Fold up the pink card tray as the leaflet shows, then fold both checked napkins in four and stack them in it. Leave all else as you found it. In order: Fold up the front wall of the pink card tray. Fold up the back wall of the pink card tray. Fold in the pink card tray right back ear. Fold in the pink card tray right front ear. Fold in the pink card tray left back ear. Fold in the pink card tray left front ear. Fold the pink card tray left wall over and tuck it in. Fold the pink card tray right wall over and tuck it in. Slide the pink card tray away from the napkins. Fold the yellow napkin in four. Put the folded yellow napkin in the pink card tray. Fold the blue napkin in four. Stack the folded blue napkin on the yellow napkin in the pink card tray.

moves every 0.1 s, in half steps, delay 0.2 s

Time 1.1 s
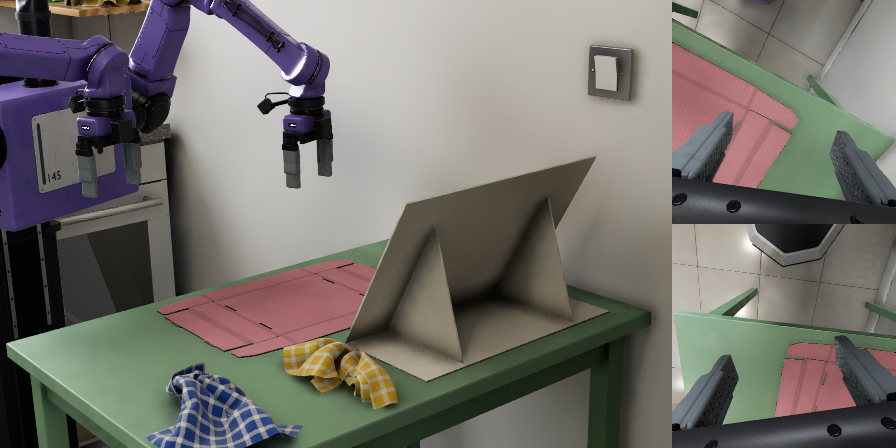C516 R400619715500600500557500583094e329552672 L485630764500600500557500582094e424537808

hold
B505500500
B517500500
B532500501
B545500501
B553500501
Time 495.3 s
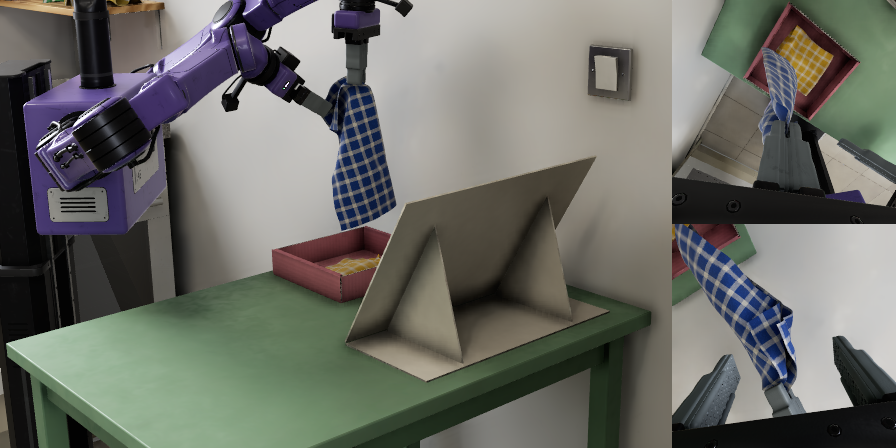C516 R488587750556549567445462574090e417580642 L508582754496600501449499414003e451559804

L500500500
hold
hold
hold
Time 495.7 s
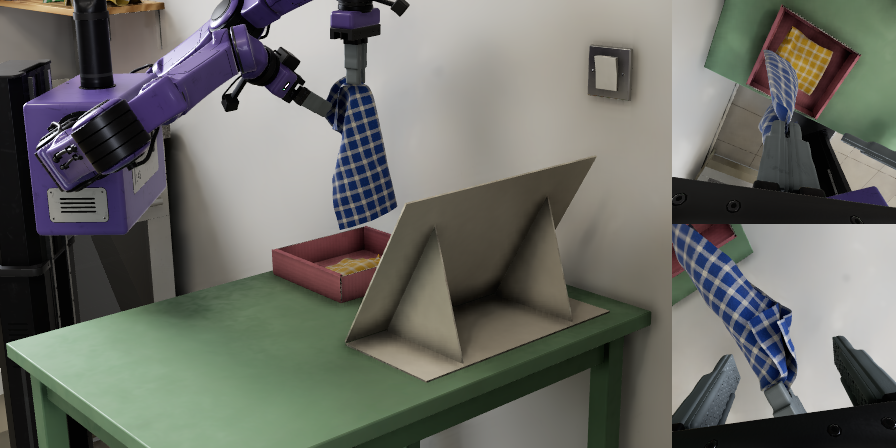C516 R488587750556548567445461574090e417580642 L508582754497600501442499418003e451558805

hold
hold
hold
hold
hold
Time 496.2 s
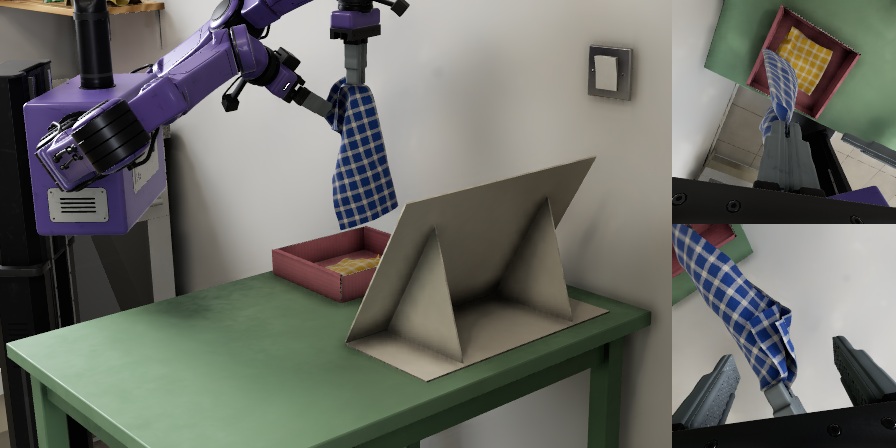C516 R488587750556548567445461574090e417580642 L508582754497600501442500418003e451558805

hold
R503504503504496501497
R507508502509490501500
R513514502513482502495
R517518501517478501494
R519520500520476502500
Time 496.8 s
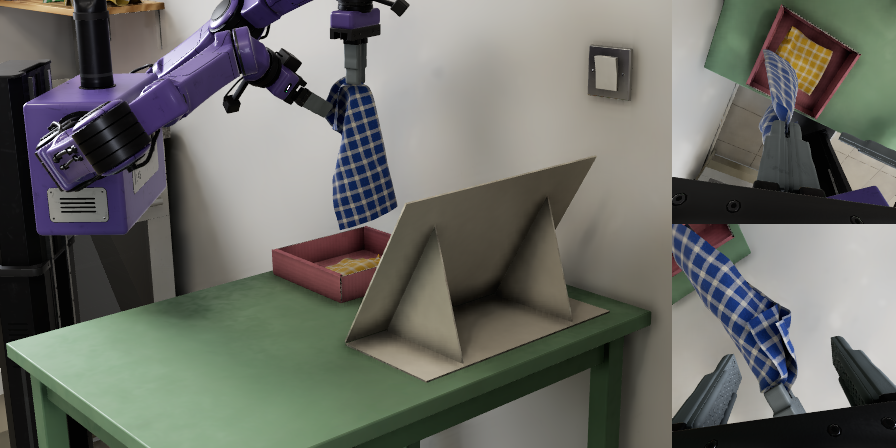C516 R488587750553546571443458571084e417582641 L508582754497600501442500418003e451558805

R519520500522476501497
R519520500522476501500
R517520501519476500497
R518518503517478501500
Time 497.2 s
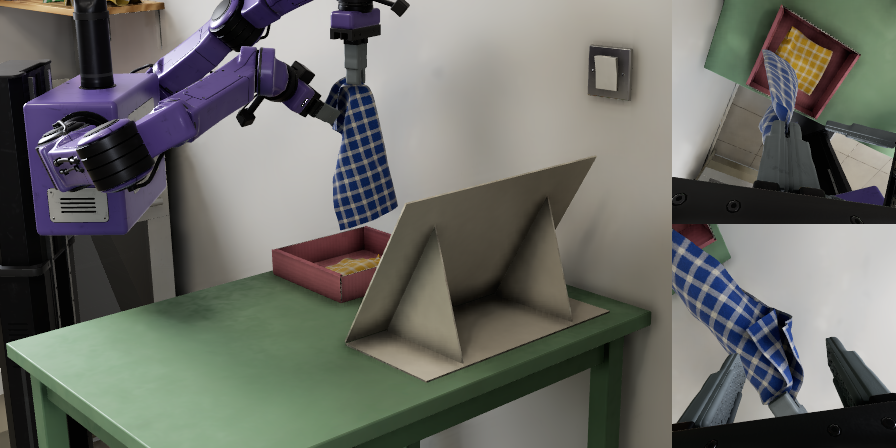C516 R492591750541538583434450556078e419590640 L508582754497600501442500418003e451558805

R515516508515482499500
R513512515511488501500
R509510522
R508508525
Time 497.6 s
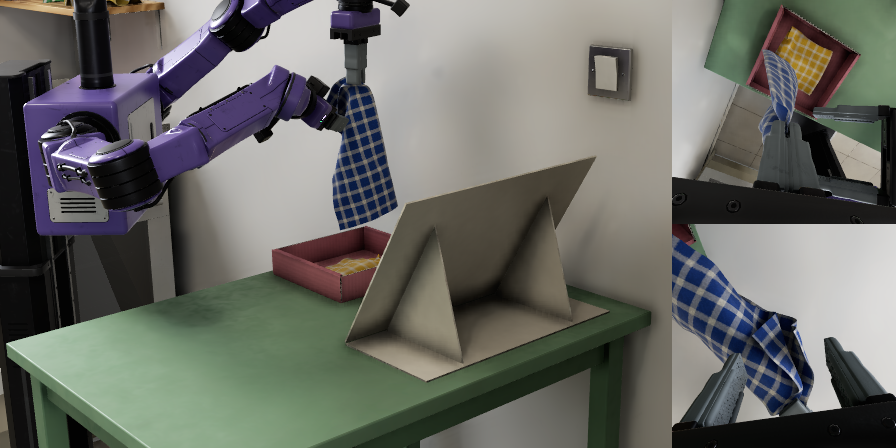C516 R495594751530529591428445542075e423596641 L508582754497600501442500418003e451558805

R509508527500500500497e521504512
R508508525e521504514
R508508525500500500497
R506508525
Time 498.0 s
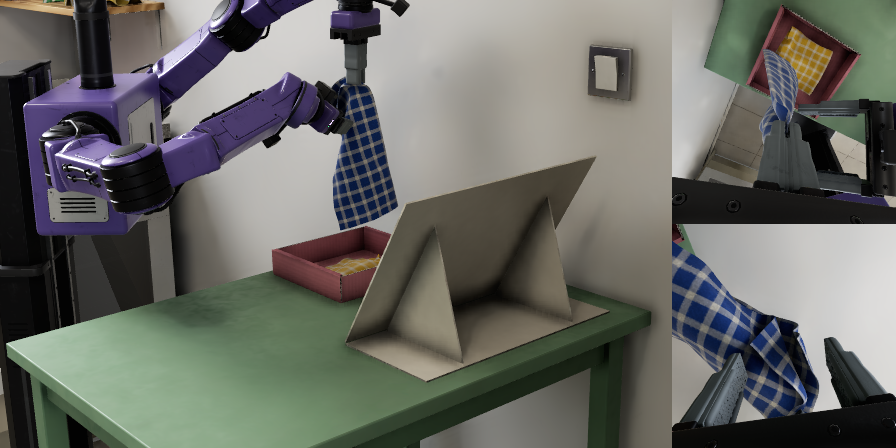C516 R496596756529528592427444540072e426597643 L508582754497600501442500418003e451558805

R504506524500500500489
R500500519
R494494513500500500490
R489490510
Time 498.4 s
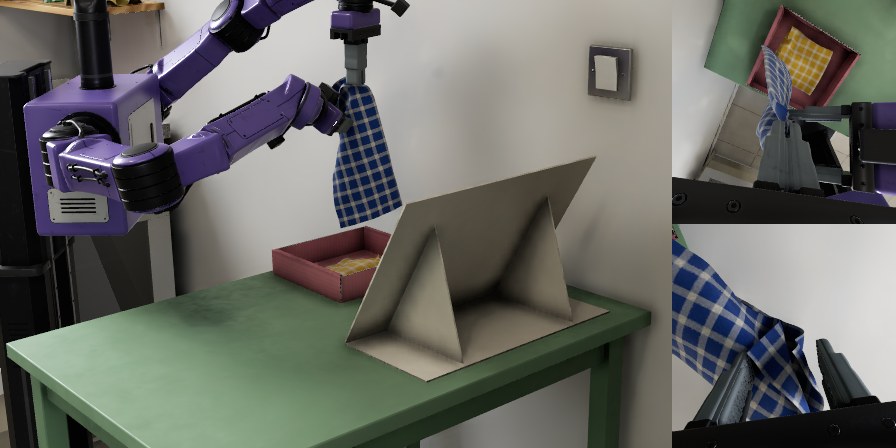C516 R497597759528528592427444540060e429596645 L508582754497600501442500418003e451558805

R486490509499500498489
R486490509
R486490509500500500489
R486490509
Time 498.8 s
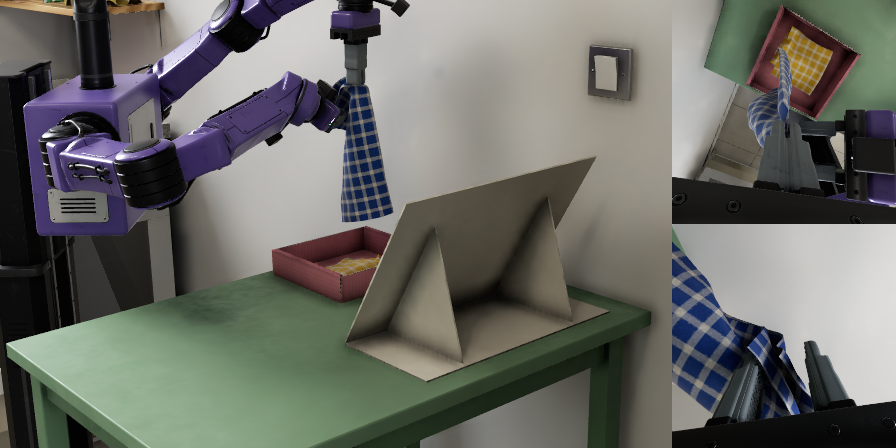C516 R496596761529528592427445540039e429595646 L508582754497600501442500418003e451558805

R485490507500500500494
R485490507
R489492506
R493494504
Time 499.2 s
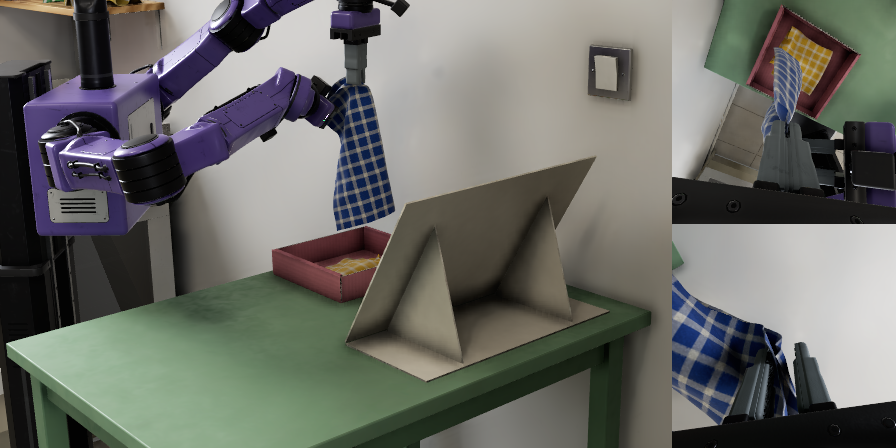C516 R493594763529528592427445540022e429593645 L508582754497600501442500418003e451558805

hold
hold
R500500500
hold
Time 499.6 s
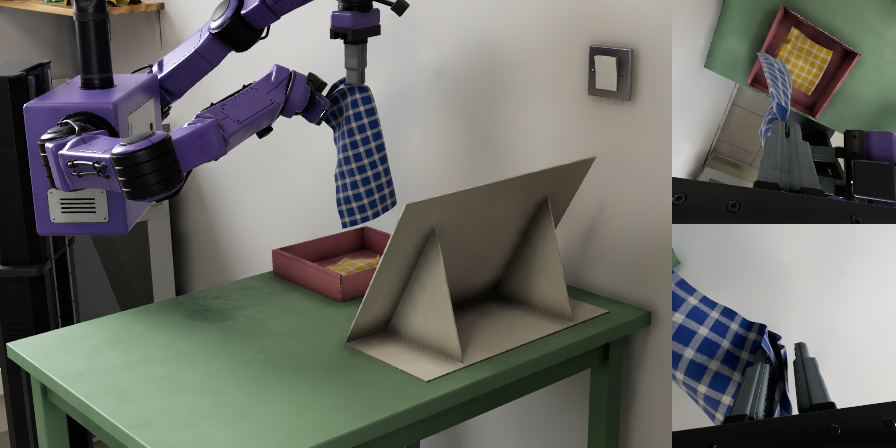C516 R492593763529528592427445540022e429592645 L508582754497600501442500418003e451558805

hold
hold
R501500502
hold
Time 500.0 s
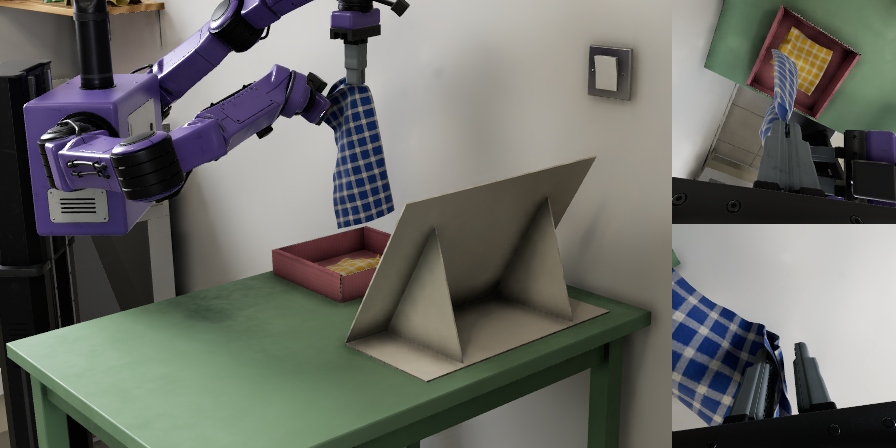C516 R492593763529528592427445540022e429593645 L508582754497600501442500418003e451558805

hold
hold
hold
hold
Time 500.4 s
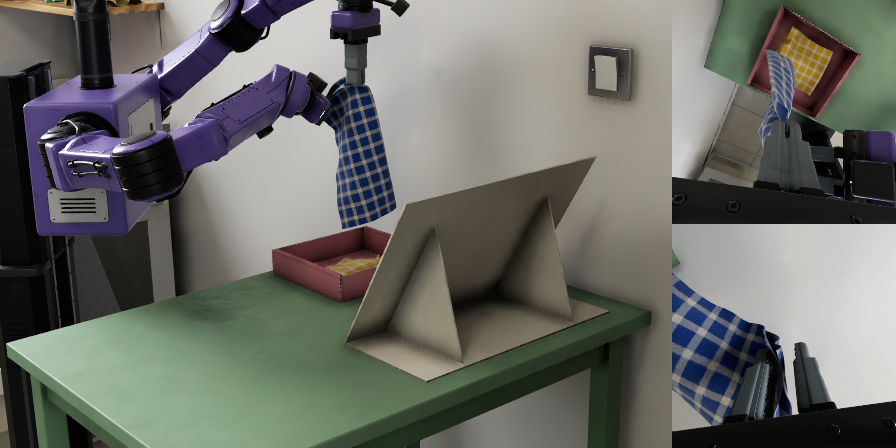C516 R492593763529528592427445540022e429592646 L508582754497600501442500418003e451558805

hold
hold
hold
R502500499500500500492
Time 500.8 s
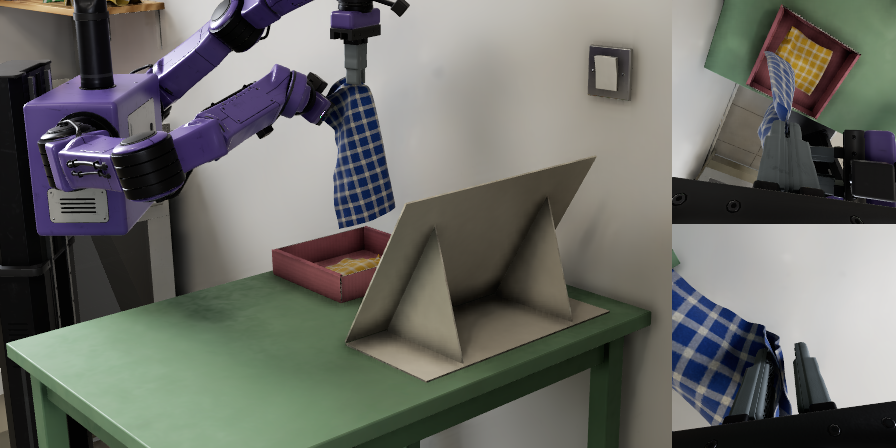C516 R492593763529528592427445540022e429592646 L508582754497600501442500418003e451558805

R504502499500500500478
R506504498
R505504496
hold
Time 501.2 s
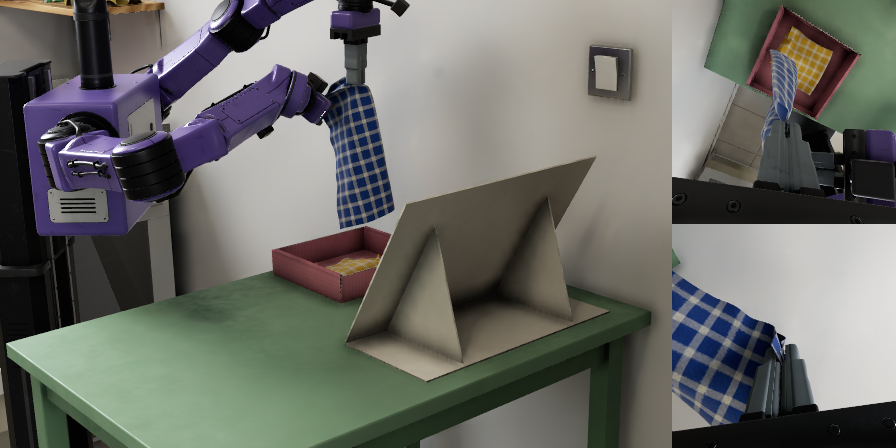C516 R493593763529528592427445540006e429593646 L508582754497600501442500418003e451558805

R502502499
hold
hold
R500500500
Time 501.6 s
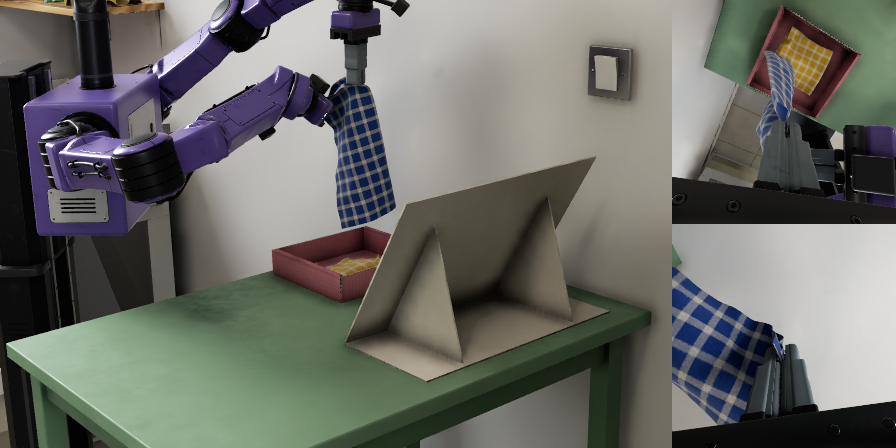C516 R493594763529528592427445540006e429593646 L508582754497600501442500418003e451558805

hold
hold
hold
hold
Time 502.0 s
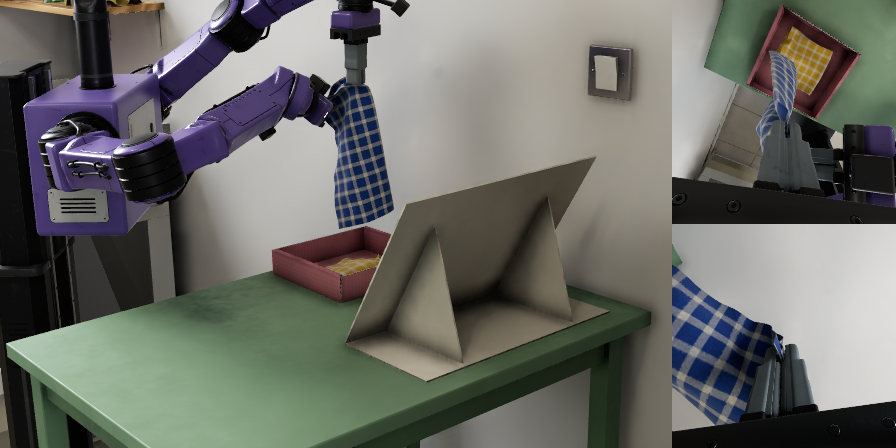C516 R493594763529528592427445540006e429593646 L508582754497600501442500418003e451558805

hold
hold
hold
hold
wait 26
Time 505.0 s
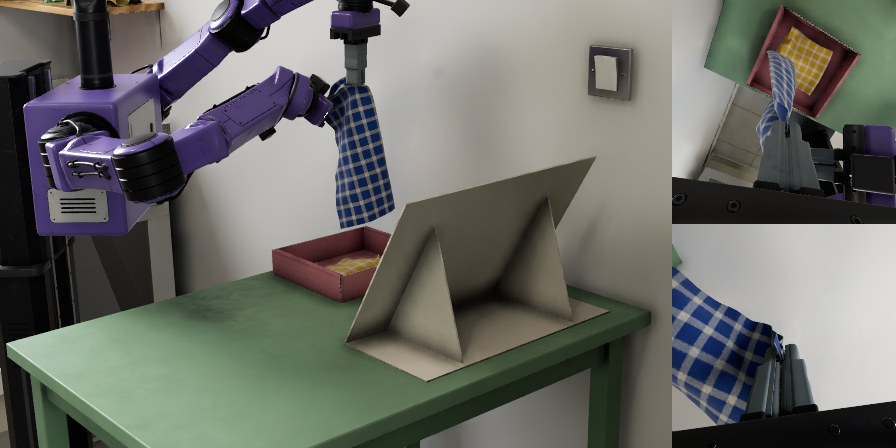C516 R493594763529528592427445540006e429593646 L508582754497600501442500418003e451558805

hold
hold
hold
hold
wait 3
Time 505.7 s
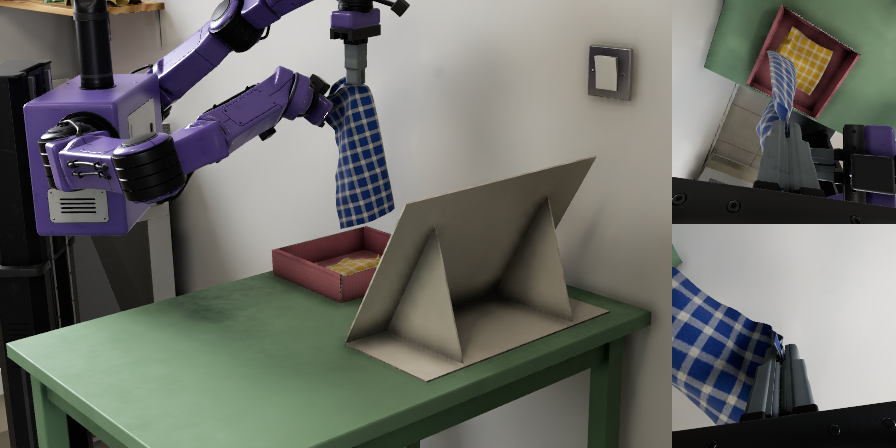C516 R493594763529528592427445540006e429593646 L508582754497600501442500418003e451558805

R499500498498502501500 L500500500500498500500
R497498499494502502500 L501500502500494500500
R493498498489500504500 L499500503500486500500
R490496495484500503500 L499502503500480500500
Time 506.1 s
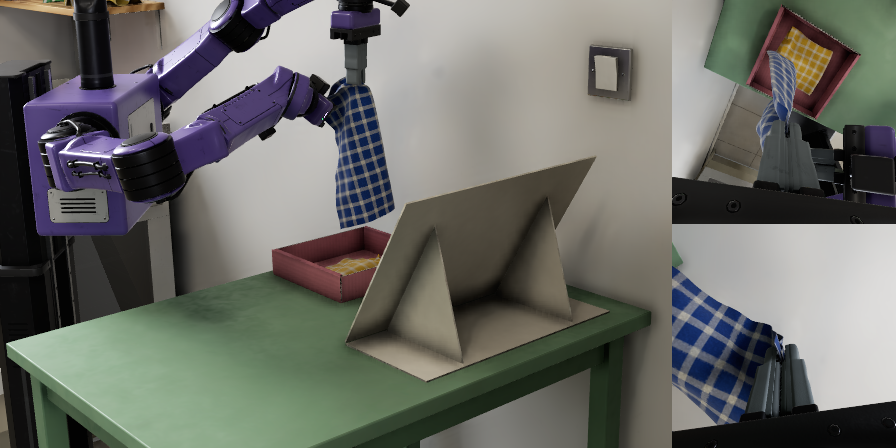C516 R493594763529529591427445541006e429592646 L508582754497600501443500418003e451558804

R489496493480502504500 L497502505500476500500
R489496491477502506500 L499502504501472502500
R490496489477502506500e501470508 L499502504501472502500
R490496489477502506500e501472508 L499502504501472502500
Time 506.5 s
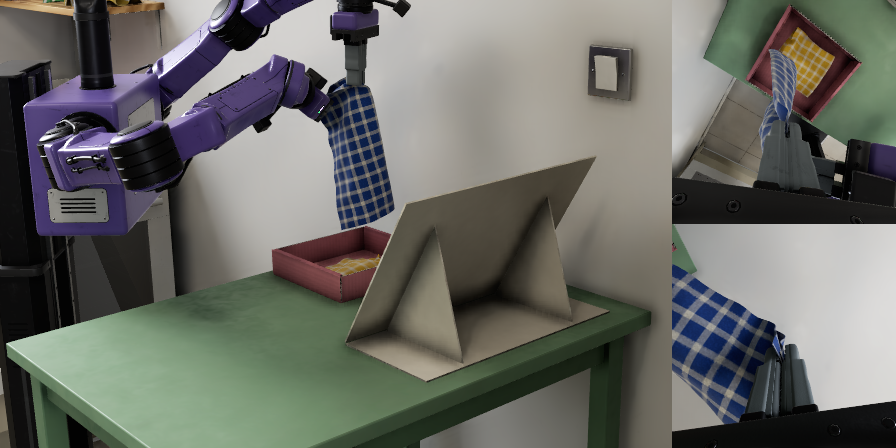C516 R491593762529540587429448547006e428587646 L508583754497600501455500411003e450558806

R490498489477502506500e504474511 L499502504500472500500
R491496491477502506500 L499502504500472500500
R492496490477502506500 L497502505500470500500
R492496488477502506500 L500502506500470500500
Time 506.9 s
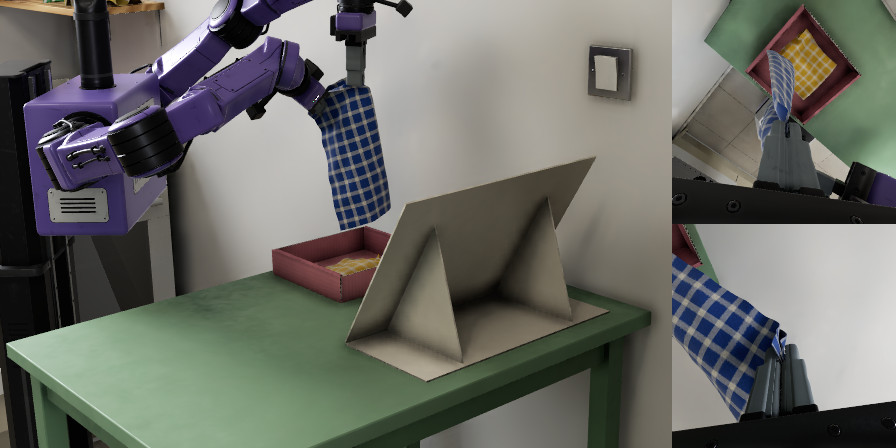C516 R490593759528553580431453555006e428582648 L508583755496600501471500404003e450557807

R492496488477500506500 L499502504500470500500
R493496485477500506500 L501502504500472500500
R494496487477502506500 L502502506500472500500
R494496487477502506500 L502502506500472500500
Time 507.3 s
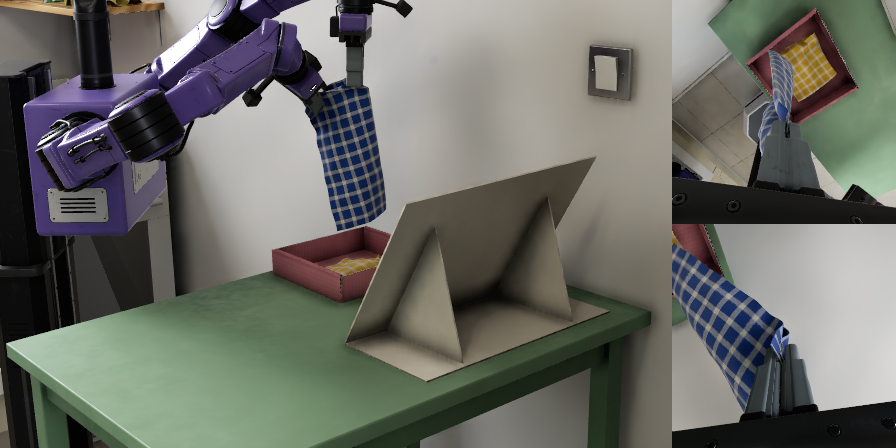C516 R489592757526566571434459563006e429577650 L507584756495600500491499400003e450555808

R494494487476502504500 L502502506500472500500
R493494485476500504500 L502502506500472500500
R495496485477500506500 L502502506500472500500
R495496485478500505500 L502502506500470500500
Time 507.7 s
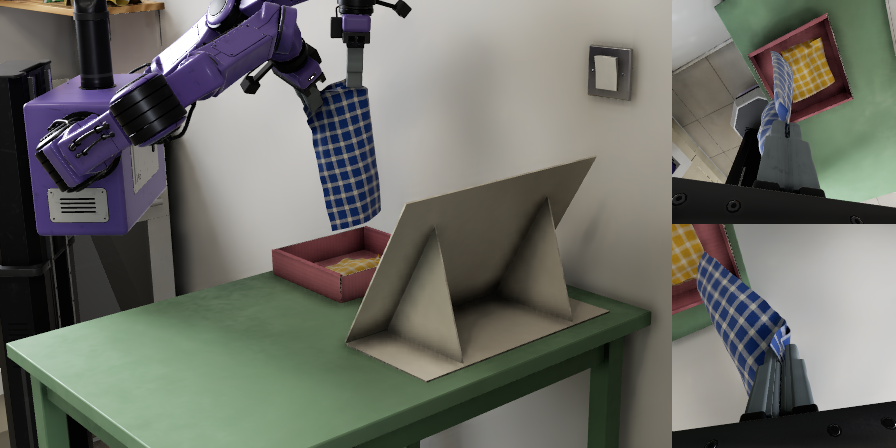C516 R488591755526575561435466568006e429571653 L507584756494600499506499400003e449554809

R495494485478502505500 L504502507502470499500
R495494485477502506500 L504502507502470499500
R497494484477502506500 L504504507501470497500
R499494485477500506500e508478525 L505504509501470497500
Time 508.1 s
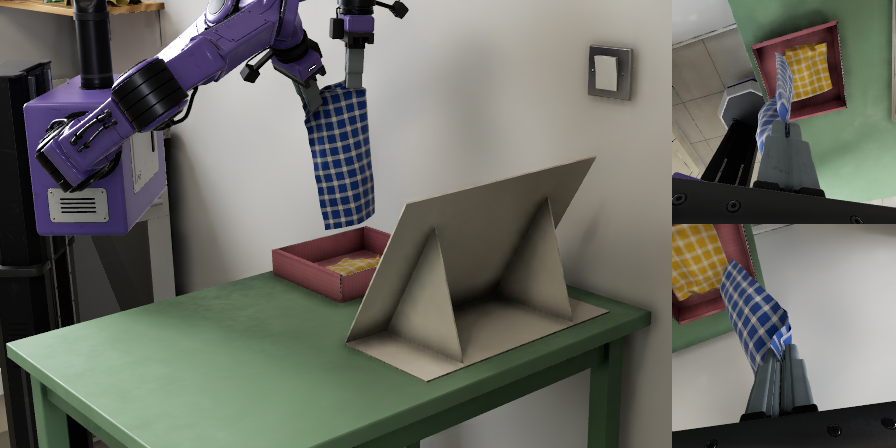C516 R488591752523583550437473573005e430566657 L507584757493600498524499403003e448554810

R499494485477500506500 L505504509501472497500
R501492485476500504500 L505502509501472497500
R501492485478502503500 L505504509502472499500
R501492485478502505500 L505502509502472499500
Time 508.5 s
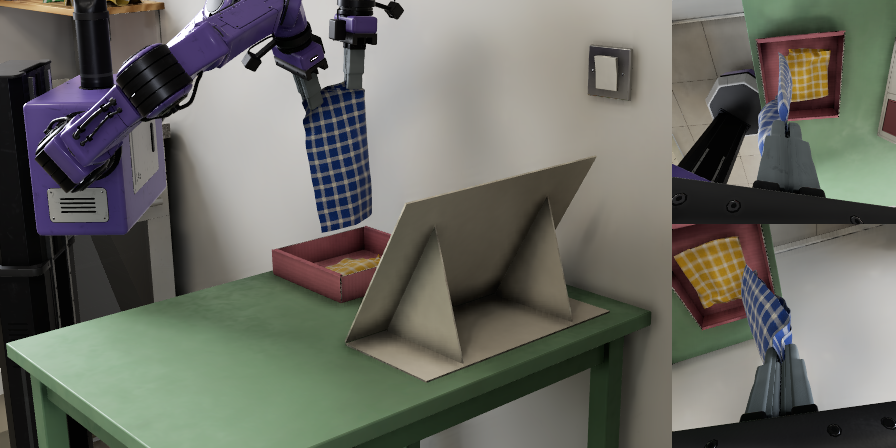C516 R489590749521590538438482577005e431562662 L506585757493600496540499409003e447552811

R499492485477502506500 L505504509504474499500
R500492487475500506500 L506504511503476497500
R499492492474500504500 L506506511503482497500
R498492494475500506500 L506504511503488497500
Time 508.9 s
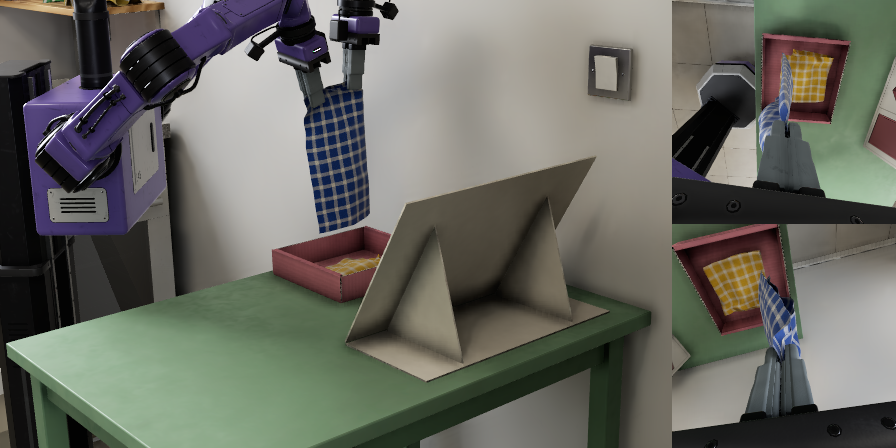C516 R490589747518595524440491579005e432557668 L506585758493600495555500416003e447551812

R497492497480502504500 L506504511503492497500
hold
R497494497494500500500
R497496497
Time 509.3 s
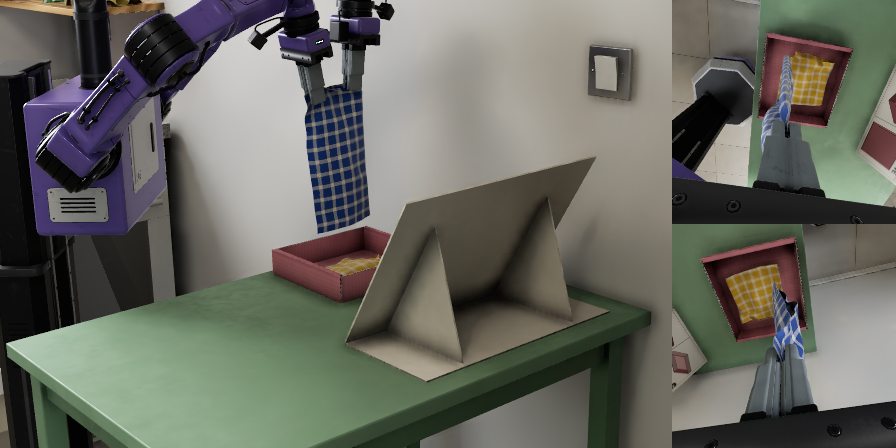C516 R490589747515598512441499580005e432553674 L506586759493600495559500420003e446550813

hold
hold
hold
hold
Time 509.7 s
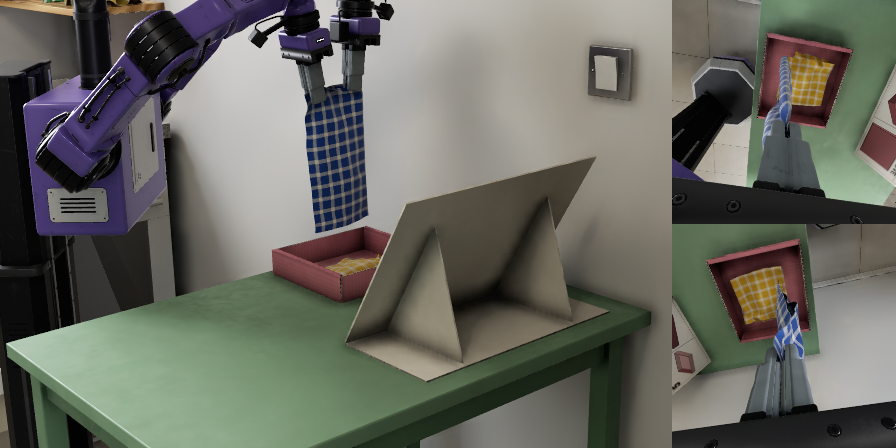C516 R490588746515598510440501580005e432553675 L506586759493600495560500420003e446550813

hold
hold
hold
hold
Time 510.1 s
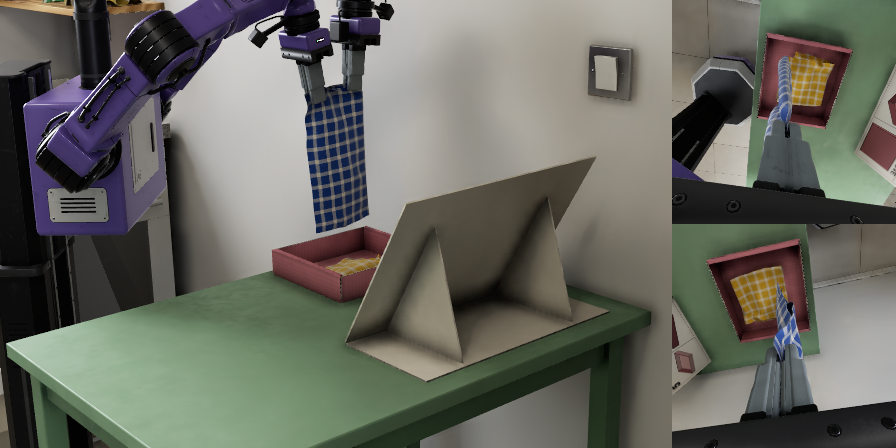C516 R490588746515598510440501580005e432553675 L506586759493600495560500420003e446550813

R498498501502500499500
R498500501 L504502505502500499500
R501502502 L503502503
R501502502502500499500 L503500501
R503504503504500499500e506510494 L503500501500500500500
L501500502
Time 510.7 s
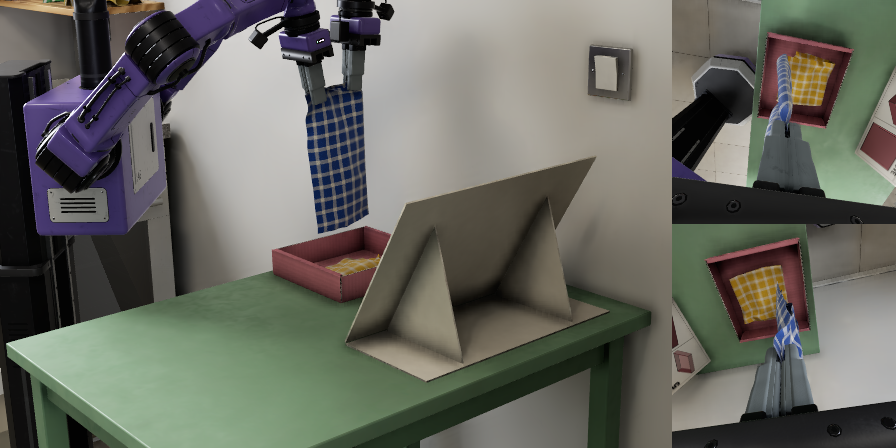C516 R490589747516598511440500580005e433553675 L506586759493600495560500420003e446550813

hold
L500500500
L500500500
hold
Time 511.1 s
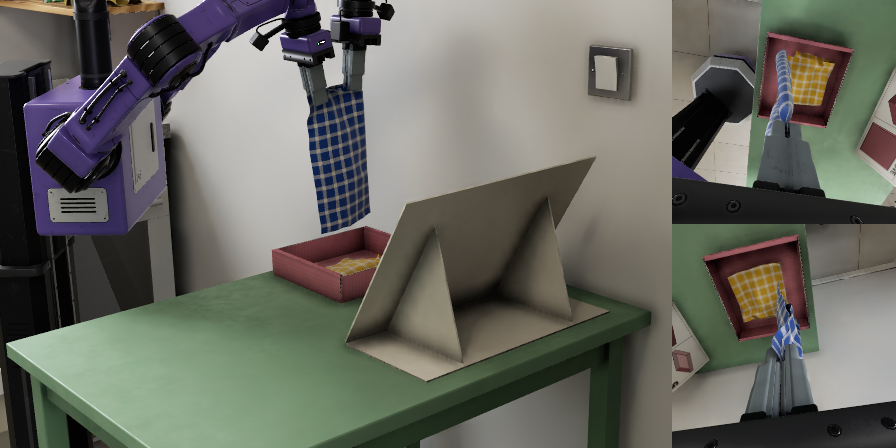C516 R491589747516598512441500580005e433554674 L506586759493600495560500420003e446550813

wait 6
R499504503 L500504500
R499508503498502501500 L499508503
R496516506496504501500 L499518504499504503500
R494524508497506503500 L498526507497506503500
